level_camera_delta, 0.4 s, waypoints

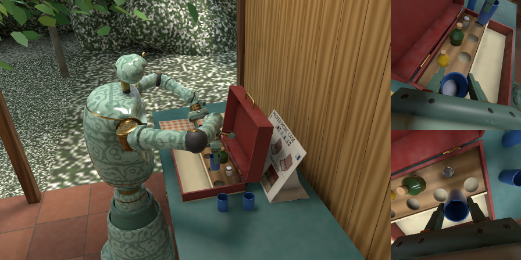R 36 1006 1387, 1 100 0, 9 0 -100, 51. L -14 1022 1681, 30 71 -64, -91 1 -42, 51. Base. Camera 1155, -3 52 86, 100 6 0

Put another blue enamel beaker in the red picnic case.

R490518557501490500490 L500502501500498500490 B500500500
